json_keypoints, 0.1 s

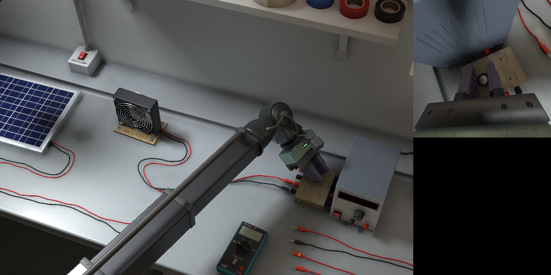R 781 -434 57, -24 -72 -65, -95 32 0, 21. Base. Camera -148 -539 1367, 57 25 -79, 35 -94 -4
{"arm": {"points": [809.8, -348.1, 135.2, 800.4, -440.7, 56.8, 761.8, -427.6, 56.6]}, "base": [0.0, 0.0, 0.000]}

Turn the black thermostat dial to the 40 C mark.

{"arm": {"points": [801.1, -344.9, 136.0, 791.7, -435.1, 56.8, 771.8, -430.7, 56.8]}}
